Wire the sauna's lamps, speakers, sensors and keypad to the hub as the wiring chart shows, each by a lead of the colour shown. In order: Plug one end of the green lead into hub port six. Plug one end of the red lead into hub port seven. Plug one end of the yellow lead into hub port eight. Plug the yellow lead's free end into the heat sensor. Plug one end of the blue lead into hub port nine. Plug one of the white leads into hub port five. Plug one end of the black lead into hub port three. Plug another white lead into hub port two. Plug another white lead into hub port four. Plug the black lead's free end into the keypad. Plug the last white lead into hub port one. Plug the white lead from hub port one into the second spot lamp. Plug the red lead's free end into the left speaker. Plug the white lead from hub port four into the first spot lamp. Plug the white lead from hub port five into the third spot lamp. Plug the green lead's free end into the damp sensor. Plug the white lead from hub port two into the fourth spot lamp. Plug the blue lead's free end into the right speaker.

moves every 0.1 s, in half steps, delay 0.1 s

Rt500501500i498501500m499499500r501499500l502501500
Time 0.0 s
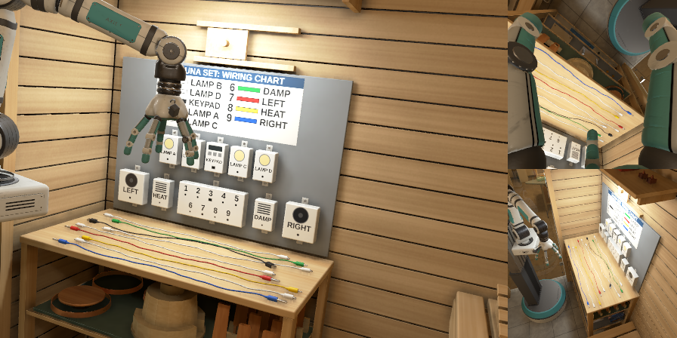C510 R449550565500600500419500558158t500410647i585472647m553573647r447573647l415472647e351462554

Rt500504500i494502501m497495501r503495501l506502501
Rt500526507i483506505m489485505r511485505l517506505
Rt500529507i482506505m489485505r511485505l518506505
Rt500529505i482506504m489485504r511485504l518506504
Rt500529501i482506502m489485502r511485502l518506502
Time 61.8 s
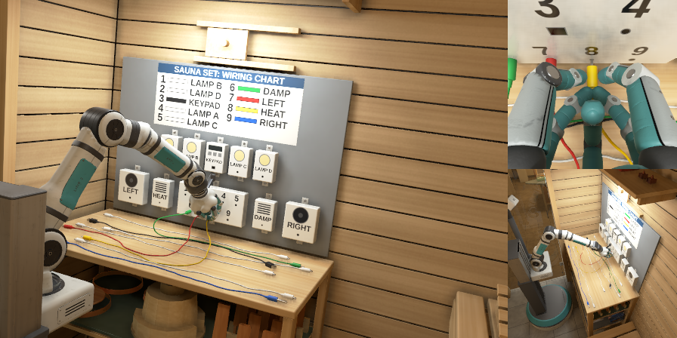C510 R473629709526573564533555424018t500476647i524492647m504505645r513483593l494498645e401541594

R501498502518500493500
R503500500516500494500
R503498500513500494500
R504498505507500496500
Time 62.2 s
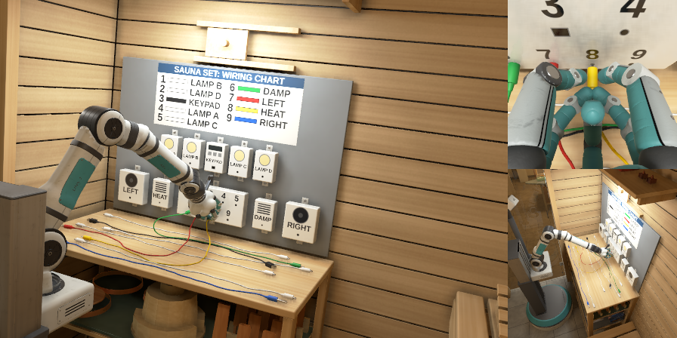C510 R473629709529563572536562431018t500476647i524492647m504506645r513483593l494498645e401540593

R504496507
R505496509
R506496513
R507496515
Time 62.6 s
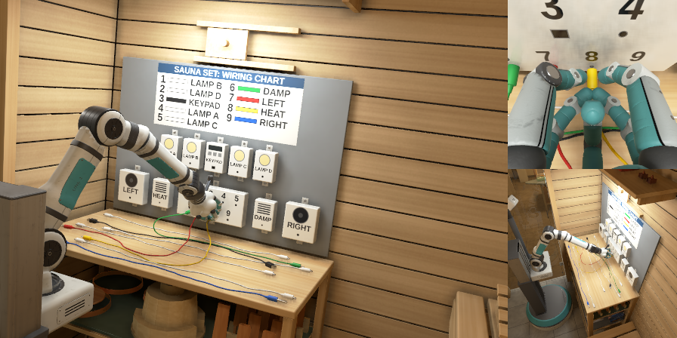C510 R473628710529563572536563431019t500476647i524492647m503507645r513483593l492500645e401541593

R509498516l513502492
R507498518m496488493l514501492
R508500519m495488493l513501492
R508500519
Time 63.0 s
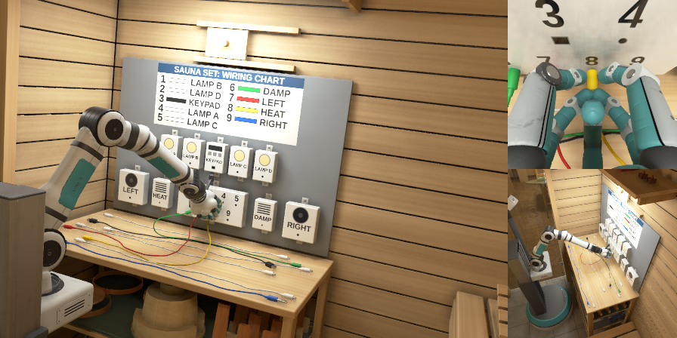C510 R474628711529563572536563431019t500476647i524492647m503507645r513483593l492499645e402541594

hold
R505502509
R501504502
R500504497
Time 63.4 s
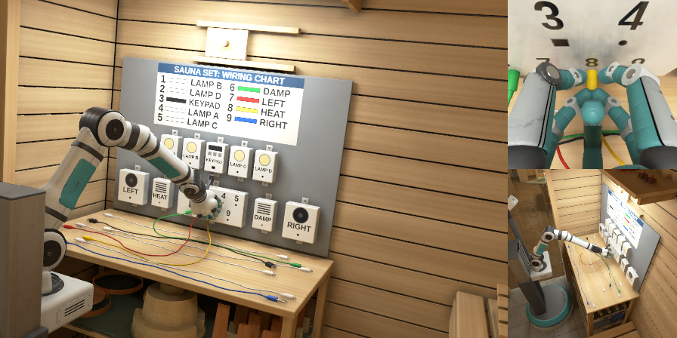C510 R474628711529563572536563431018t500476647i524492647m503506645r513483593l492498645e402541594

R498502494m493491494l512504492
Rl511506493
hold
hold
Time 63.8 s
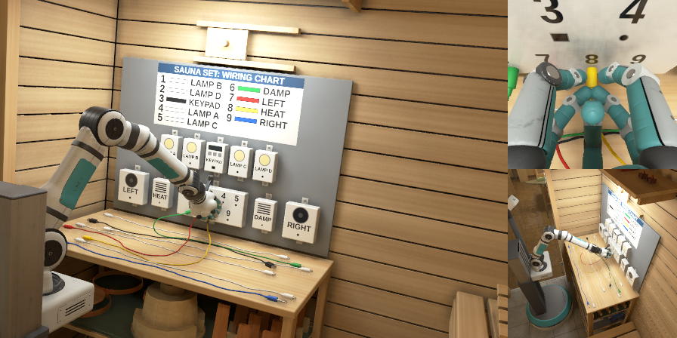C510 R474629710529563572536563431018t500476647i524492647m504504646r513483593l494497645e401541593

Rm504506501l493498501
hold
Rm504506501
Rm504506501l493497501
Rm503505501l496499500
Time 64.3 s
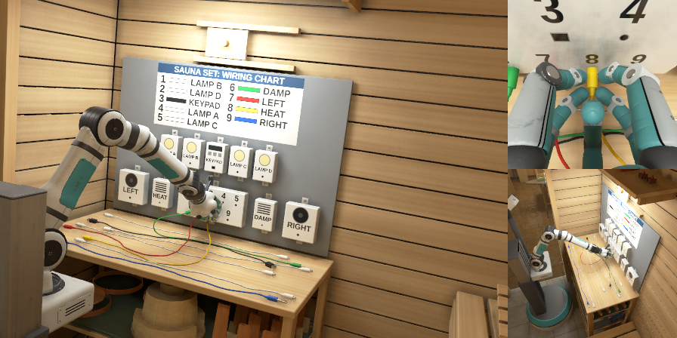C510 R474629710529563572536563431023t500476647i524492647m509511646r513483593l486494646e401541593

R500498497
Rl499501501
Rm499500500
Rm499500500
hold
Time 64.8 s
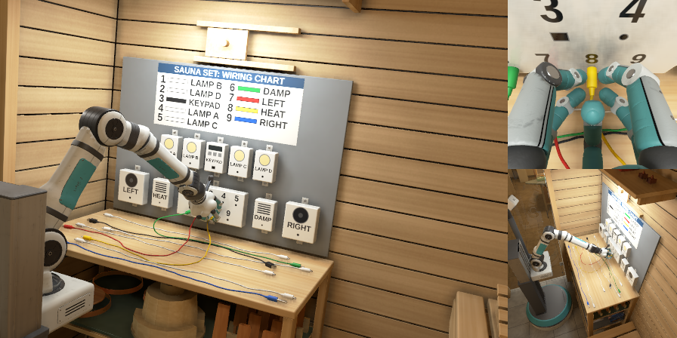C510 R474629710529563572536563431025t500476647i524492647m509513647r513483593l484495647e401541593

hold
R489480478
R478462456502500499500
R462452440499492496500
R448460439495480494500
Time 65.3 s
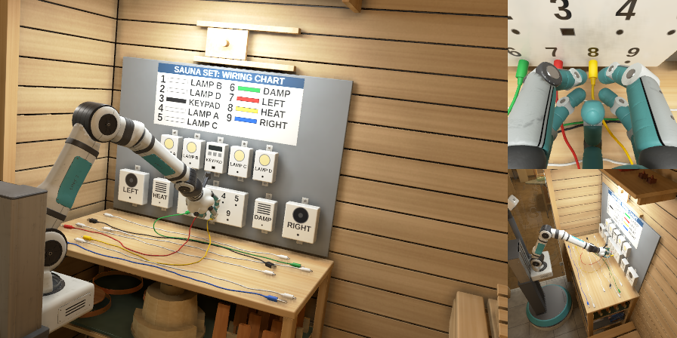C510 R467621701527562573541562432025t500476647i524492647m509513647r513483593l484495647e396536585

R439478447492472494500
R435494458490468495500
R436504465489466496500
R437508469489466496500
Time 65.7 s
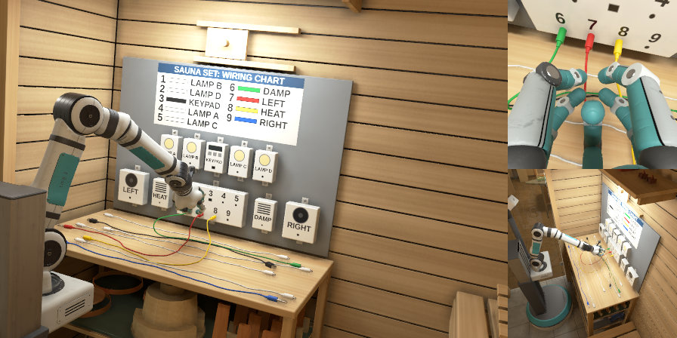C510 R455620693515566574556556439025t500476647i524492647m509513647r513483593l484495647e389532576

R439510471489466496500
R443510473492464496500
R444510474493464498500
R445510476493466498500
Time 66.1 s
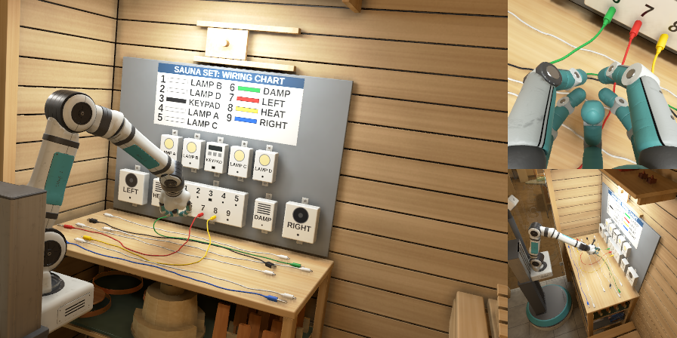C510 R440623686496571570574550455025t500476647i524492647m509513647r513483593l484495647e386531572

R448510476493466498500
R448510476493464498500
R449510477493464498500
R449510477494466500500
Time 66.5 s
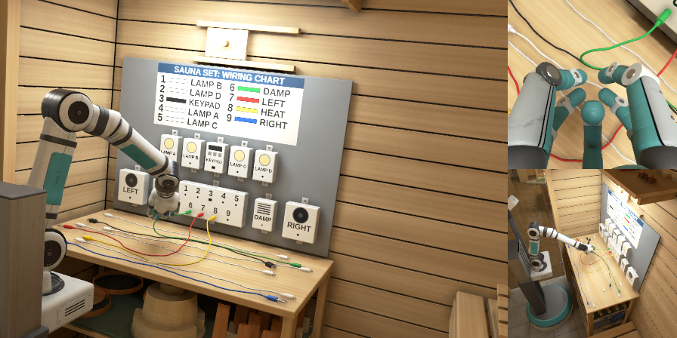C510 R429625682482574565584546471025t500476647i524492647m509513647r513483593l484495647e385530571

R449512477496466501500
R448512479496464501500
R449512480496464501500
R451512479494466502500
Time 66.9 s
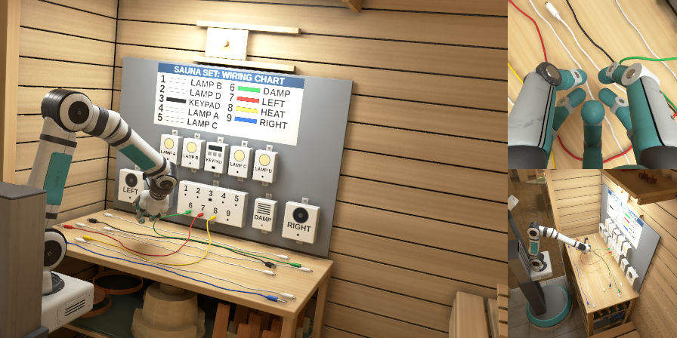C510 R417628677466576555589546493025t500476647i524492647m509513647r513483593l484495647e385531572

R451514479495466504500
R449514480497464505500
R448514479497464505500
R446514480497466505500
